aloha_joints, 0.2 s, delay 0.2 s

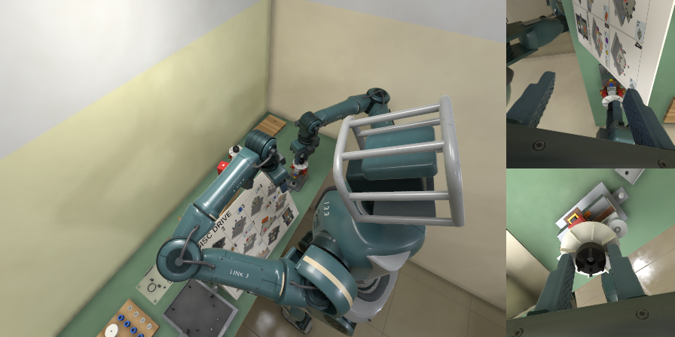R joints 96 59 -90 129 -85 92 -91, 346 -208 158, 0 1 -100, -32 -95 -1, 36. L joints 114 35 -77 117 -54 87 -16, 299 45 333, -7 -28 -96, 97 -25 0, 72. Torso joints 363. Base. Camera 66 405 958, 40 -44 -80, -75 -66 -1
[1.997, 0.616, -1.339, 2.051, -0.946, 1.526, -0.271, 0.66, 1.667, 1.033, -1.571, 2.255, -1.477, 1.598, -1.589, 0.33, 0.363, 0.000, 0.000, 0.000]

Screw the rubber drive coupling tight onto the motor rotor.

[1.997, 0.615, -1.339, 2.050, -0.946, 1.526, -0.272, 0.66, 1.662, 1.025, -1.565, 2.253, -1.481, 1.610, -2.429, 0.33, 0.362, 0.000, 0.000, 0.000]
